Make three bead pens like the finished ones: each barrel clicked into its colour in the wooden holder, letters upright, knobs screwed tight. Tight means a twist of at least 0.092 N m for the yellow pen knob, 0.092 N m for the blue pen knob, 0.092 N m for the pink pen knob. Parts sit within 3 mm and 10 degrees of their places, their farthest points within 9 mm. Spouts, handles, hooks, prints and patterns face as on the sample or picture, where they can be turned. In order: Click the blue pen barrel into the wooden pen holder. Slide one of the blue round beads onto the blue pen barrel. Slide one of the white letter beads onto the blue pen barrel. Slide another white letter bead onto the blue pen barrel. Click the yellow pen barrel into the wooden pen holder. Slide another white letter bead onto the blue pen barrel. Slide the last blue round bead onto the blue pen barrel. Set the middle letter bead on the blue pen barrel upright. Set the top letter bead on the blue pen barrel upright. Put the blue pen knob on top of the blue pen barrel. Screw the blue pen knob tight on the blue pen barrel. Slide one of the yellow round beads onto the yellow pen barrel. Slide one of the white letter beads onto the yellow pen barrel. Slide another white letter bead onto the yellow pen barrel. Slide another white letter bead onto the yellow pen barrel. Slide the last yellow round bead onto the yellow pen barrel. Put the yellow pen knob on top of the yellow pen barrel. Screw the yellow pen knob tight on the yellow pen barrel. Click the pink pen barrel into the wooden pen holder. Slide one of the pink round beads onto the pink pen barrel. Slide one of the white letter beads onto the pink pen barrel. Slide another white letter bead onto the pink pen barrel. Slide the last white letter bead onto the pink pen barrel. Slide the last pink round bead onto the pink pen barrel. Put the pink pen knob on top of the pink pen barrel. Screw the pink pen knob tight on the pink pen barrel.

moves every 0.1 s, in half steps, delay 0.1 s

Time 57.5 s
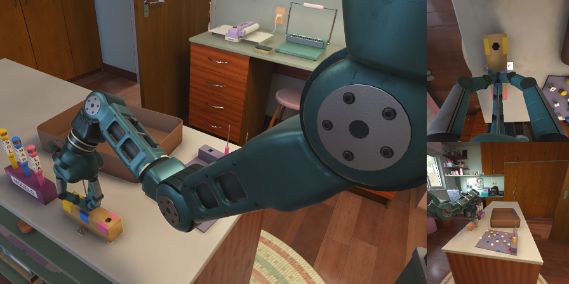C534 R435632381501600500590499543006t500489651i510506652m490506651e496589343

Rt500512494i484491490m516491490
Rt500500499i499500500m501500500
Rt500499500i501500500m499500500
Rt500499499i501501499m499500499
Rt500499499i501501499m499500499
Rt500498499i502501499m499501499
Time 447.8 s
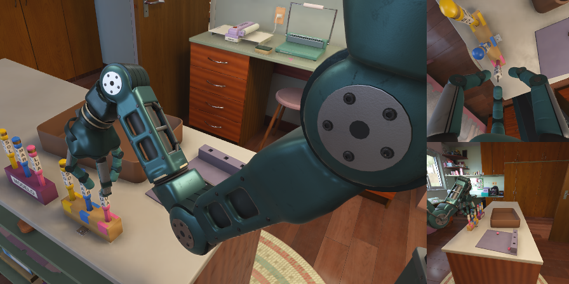C534 R449608375500600500600500502037t500477653i528516656m480512653e502595339

R564464540500510500500i504502500
R582484551500516500500i504502500
R590502555499522498500i504502500
R587510553499524498500i504502500
R585520554499518498500i504502500
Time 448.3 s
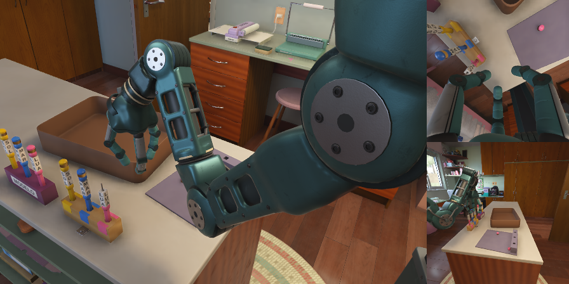C534 R470603387500600500599500487041t500477653i534520656m480512653e510595346

R588526555i504502500
R590530557500502500500i504502500
R592532556i504502500
R590536557502498499500i504502500
R590540555501494497500i504502500
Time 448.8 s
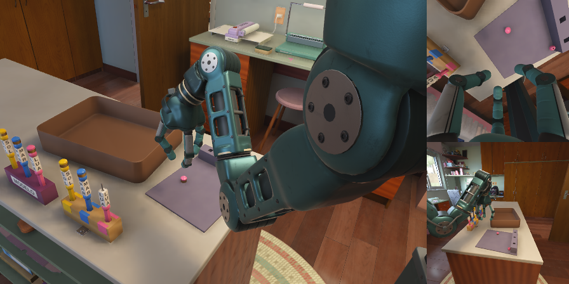C534 R491610400499600500599501483045t500476653i539522656m480512653e521596349

R588542555499490498500i504502500
R588542555500488500500i504502500
R588546555502494499500i504502499
R585550552502500499500i503502499
R582552551502504499500i503502499
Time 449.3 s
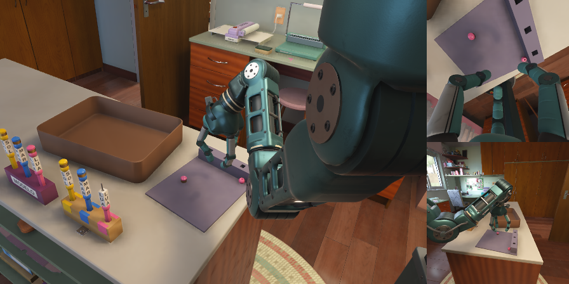C534 R517622415500600500599500490049t500476653i545526655m480512653e535594354

R579554548502504499500i504502499
R564552540502504499500i504503499
R545546529i504503499
R524534515499502498500i505503499
R511522507i505503499
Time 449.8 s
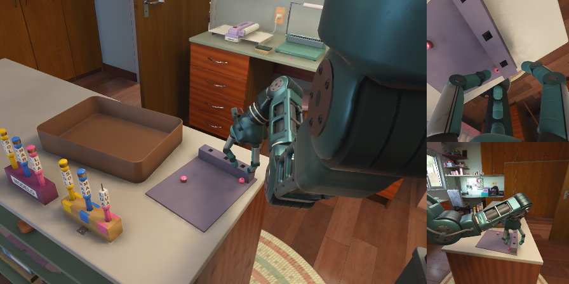C534 R532634424500600499599500487054t500476653i551529654m480512653e542590358

Ri505503499
Ri504503499
hold
hold
hold
R497522499
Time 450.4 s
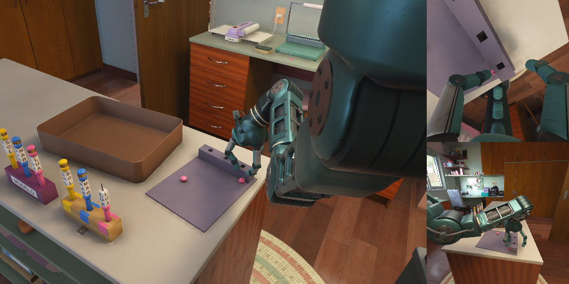C534 R532635425500600500599500487058t500476653i556532653m480512653e542590358

R497540499
R499548498
R500542500
R500532500
R500520500
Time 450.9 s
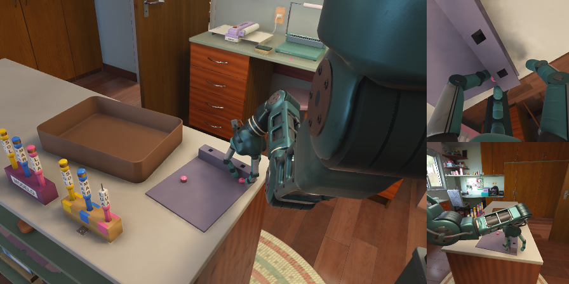C534 R532644424500600499599500487058t500476653i556532653m480512653e542591357

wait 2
Rt500503500m501499500
Rt500502500
hold
Rt500502500m501499500
hold
Rm501499500
Rt500502500
Rt500502500m501499500
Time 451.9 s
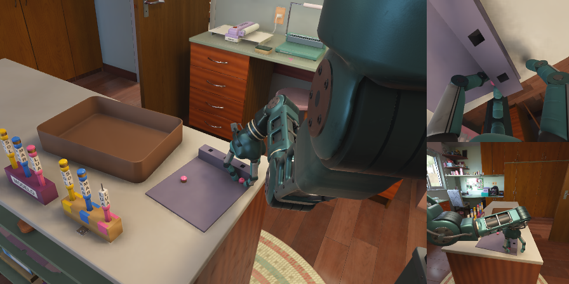C534 R531645424500600500599500487054t500479654i556532653m482510653e542591357

hold
Rt500502500m501499500
hold
Rt500502500m501499500
Rt500503499
Rm501499500
hold
Rt500502500m501499500
hold
Rm502499500
hold
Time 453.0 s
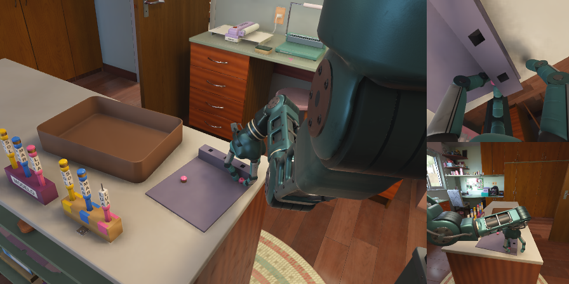C534 R531645424500600500599500487052t500481654i556532653m484509653e542591357

hold
Rm502499499
Rm503498499
hold
hold
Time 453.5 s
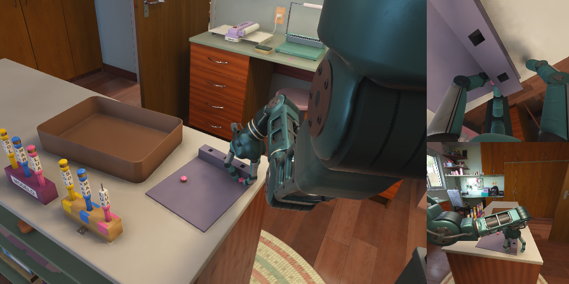C534 R531645424500600500599500487050t500481654i556532653m486508653e542591357

Rm502499499
R502494499
R502472499m501499499
R493444498
R483422493
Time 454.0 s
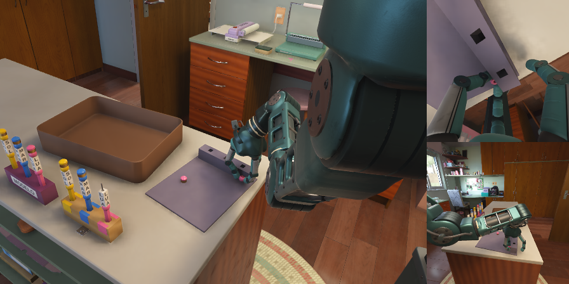C534 R531639424500600500599500487050t500481654i556532653m486508652e541591357

R464418480500498500500
R444426466m501500500
R428440454500496500500
R419450451500496500500
R416458450
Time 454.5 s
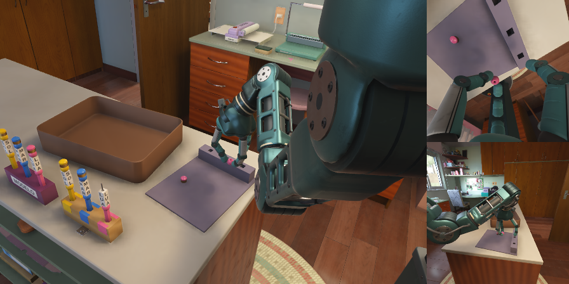C534 R519622417500600501599500489050t500481654i556532653m486508653e537593355

R414464448498502501500
R413470447498504501500
R411474447
R411474447
R410476445501496502500
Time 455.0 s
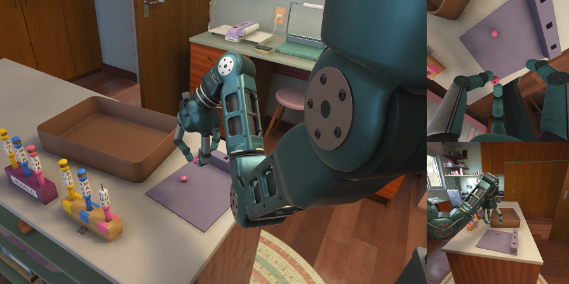C534 R496612403501600500599499487050t500481654i556532653m486508653e526596350

R410480445501494502500
R410482445498492501500
R410482445498490501500
R408484446500488500500
R408486446500490500500
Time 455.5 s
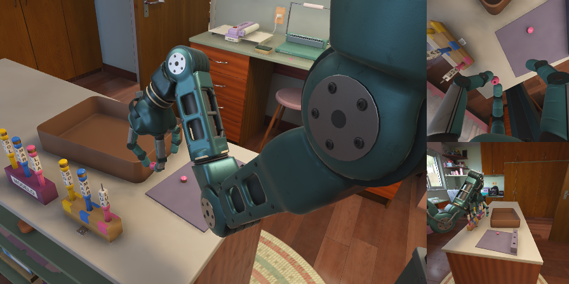C534 R469606387501600500600499495050t500481654i556532653m486508653e511595345

R410486443501492502500
R420488450
R434492461500496500500
R455496473
R473498483
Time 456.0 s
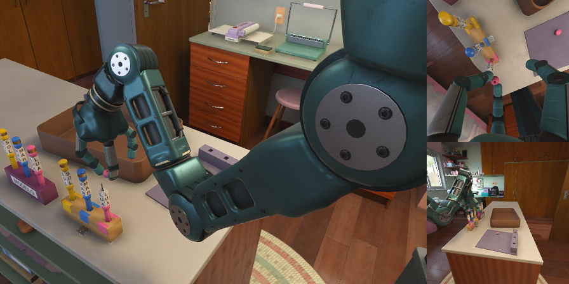C534 R450603376501600501600499500050t500481654i556532653m486508653e500593341

R487500494499500503500
hold
hold
hold
hold
hold
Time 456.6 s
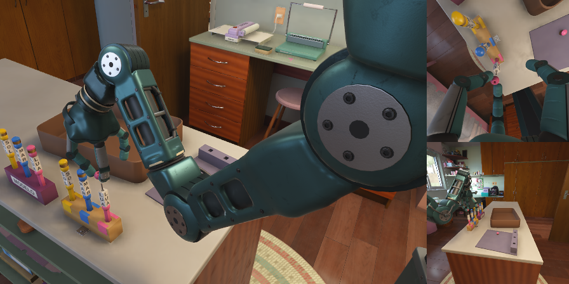C534 R449603375500600500600500500050t500481654i556532653m486508653e499592341

R502514499
R504524501
R504526501
R503520501
R500516500
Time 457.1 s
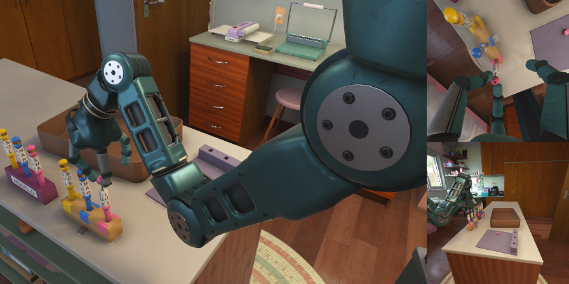C534 R449607375500600500600500500050t500481654i556532653m486508653e501594339

R498514501
hold
R500506500
hold
hold
